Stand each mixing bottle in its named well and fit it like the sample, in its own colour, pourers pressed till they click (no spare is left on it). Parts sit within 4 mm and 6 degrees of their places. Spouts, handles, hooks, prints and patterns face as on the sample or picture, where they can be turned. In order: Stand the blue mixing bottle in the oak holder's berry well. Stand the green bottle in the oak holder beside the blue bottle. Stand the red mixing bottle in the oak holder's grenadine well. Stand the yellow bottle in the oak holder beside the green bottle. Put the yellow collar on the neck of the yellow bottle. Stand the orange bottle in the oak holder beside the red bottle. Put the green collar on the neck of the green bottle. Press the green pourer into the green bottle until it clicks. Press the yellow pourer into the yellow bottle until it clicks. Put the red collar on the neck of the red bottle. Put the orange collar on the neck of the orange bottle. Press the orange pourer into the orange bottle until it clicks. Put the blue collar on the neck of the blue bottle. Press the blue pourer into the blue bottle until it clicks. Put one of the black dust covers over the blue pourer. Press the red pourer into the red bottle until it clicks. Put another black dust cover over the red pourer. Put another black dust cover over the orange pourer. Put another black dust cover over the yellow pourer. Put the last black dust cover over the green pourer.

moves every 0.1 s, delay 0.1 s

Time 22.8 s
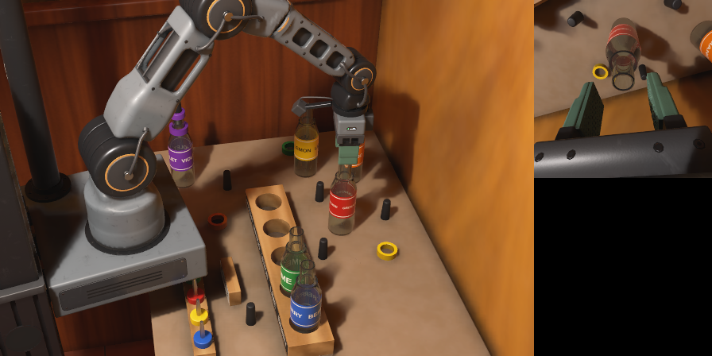C539 R540742573501600500498500600050e478642543

hold
hold
hold
R500510500
R500520500
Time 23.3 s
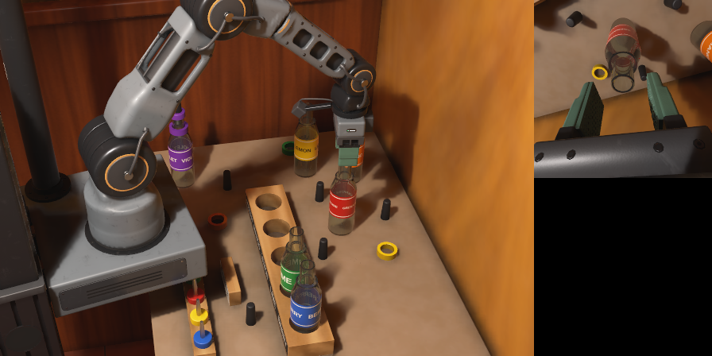C539 R540742573502600500498500600050e478642543

R500525500
R500523500500500500486
R500517499
R500511499
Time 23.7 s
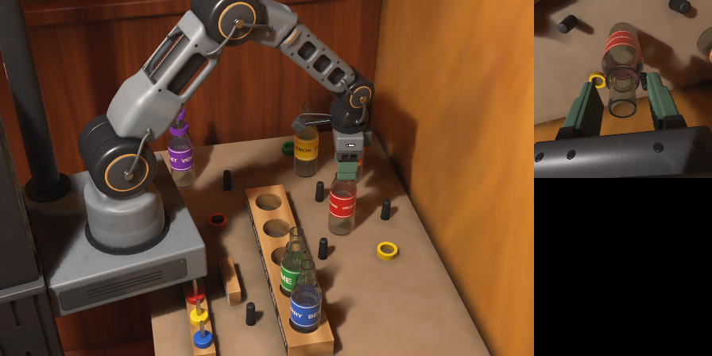C539 R541753573501600500498500600050e483646545

hold
R500501500
hold
R500500500500500500464
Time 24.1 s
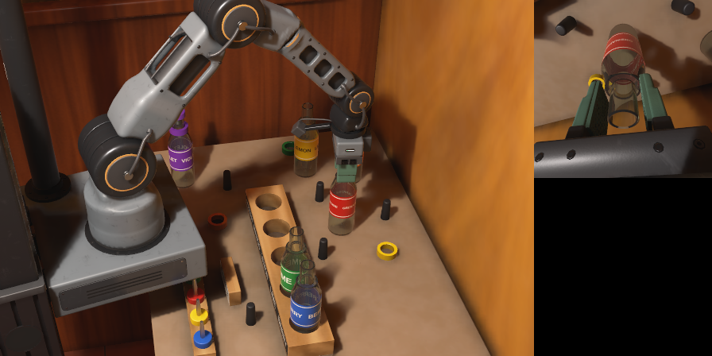C539 R541754573501600500498500600036e484647545

hold
hold
hold
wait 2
R500493500
